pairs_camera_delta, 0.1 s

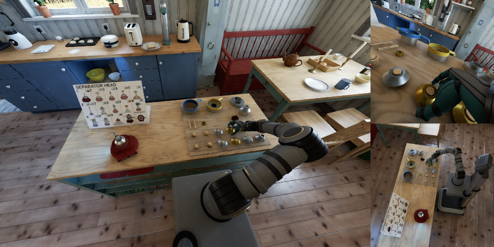R 315 42 855, -42 60 68, -15 -79 60, 42, tips 13 2 104, 12 76 105, 5 37 62. Base. Head -8 52. Camera 725, 0 -62 -79

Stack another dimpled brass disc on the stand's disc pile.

grip=-7 thumb thumb_x=+0 thumb_y=+5 thumb_z=+0 index index_x=+0 index_y=-5 index_z=+0 middle middle_x=+0 middle_y=+0 middle_z=-1 | base forward=+0 left=+0 turn_left=+0.0
